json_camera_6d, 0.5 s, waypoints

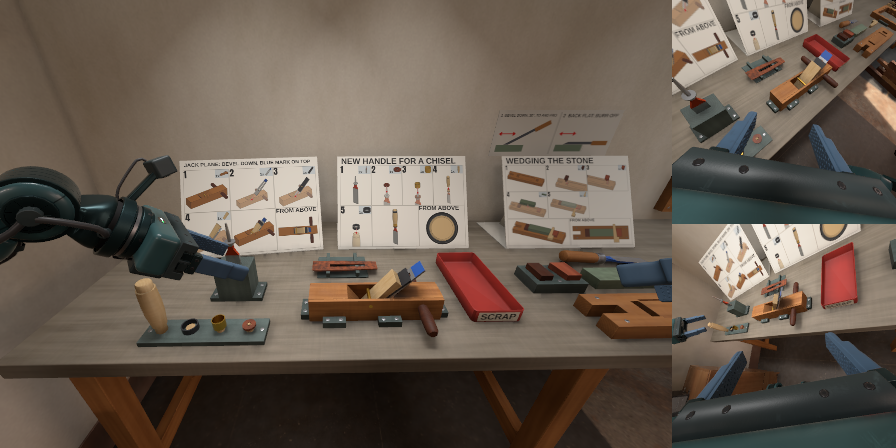R 333 63 274, -51 28 81, 85 25 46, 110. L -166 54 406, 59 36 73, 64 35 -69, 74. Base. Camera 452, 0 -90 -45
{"right": {"position": [0.333, 0.063, 0.274], "rotation": [0.078, -0.927, 0.366, 0.854, 0.251, 0.455], "gripper": 0.110}, "left": {"position": [-0.166, 0.054, 0.406], "rotation": [0.502, -0.865, 0.018, 0.636, 0.355, -0.685], "gripper": 0.074}, "base": [0.000, 0.000, 0.000]}

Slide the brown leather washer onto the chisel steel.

{"right": {"position": [0.333, 0.063, 0.274], "rotation": [0.078, -0.927, 0.366, 0.854, 0.252, 0.455], "gripper": 0.110}, "left": {"position": [-0.164, 0.103, 0.472], "rotation": [0.178, -0.964, 0.200, 0.960, 0.125, -0.249], "gripper": 0.055}, "base": [0.000, 0.000, 0.000]}
